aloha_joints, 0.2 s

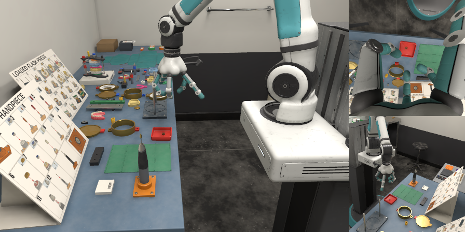R joints 37 6 124 0 50 -79, 390 -245 176, 0 0 -100, 74 67 0, 48, tips 0 -32 135, 113 -37 129, 19 26 134, -19 25 134, -113 -36 129. Torso joints 695. Base. Camera 392 720 558, -1 -90 -44, -100 1 -1
[0.639, 0.108, 2.163, -0.001, 0.871, -1.374, 0.30, 0.000, -0.032, 0.135, 0.113, -0.037, 0.129, 0.019, 0.026, 0.134, -0.019, 0.025, 0.134, -0.113, -0.036, 0.129, 0.695, 0.000, 0.000, 0.000]

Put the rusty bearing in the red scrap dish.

[0.666, 0.001, 2.154, -0.003, 0.993, -1.400, 0.35, 0.000, -0.036, 0.136, 0.113, -0.037, 0.129, 0.021, 0.029, 0.137, -0.021, 0.029, 0.136, -0.112, -0.037, 0.130, 0.695, 0.000, 0.000, 0.000]
